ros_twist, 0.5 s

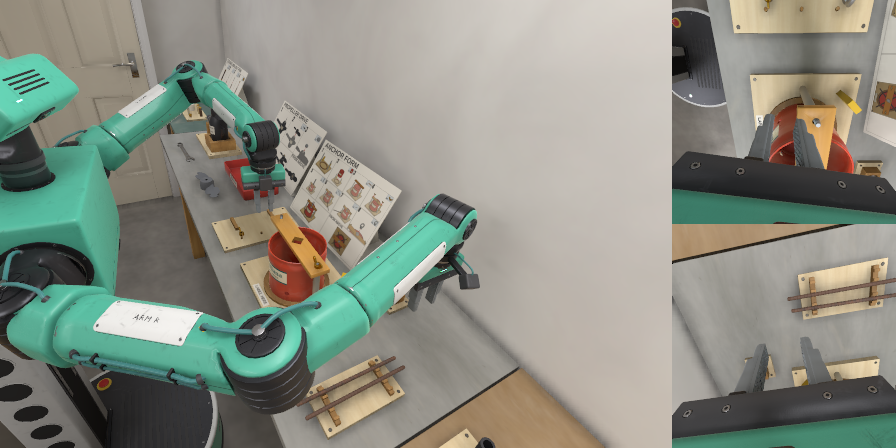R 729 -388 234, 1 0 -100, -99 -10 -1, 39. L 514 70 220, 0 -1 -100, 100 -8 0, 24. Base. Camera 321 -752 768, 37 72 -58, 91 -40 8

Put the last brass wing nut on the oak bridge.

right_twist: {linear: {x: 0.000, y: 0.001, z: 0.000}, angular: {x: 0.00, y: 0.00, z: 0.00}}
right_gripper: {position: 0.039}
left_twist: {linear: {x: -0.051, y: 0.174, z: -0.147}, angular: {x: 0.01, y: 0.01, z: 0.25}}
left_gripper: {position: 0.024}
cmd_vel: {linear: {x: 0.000, y: 0.000}, angular: {z: 0.000}}
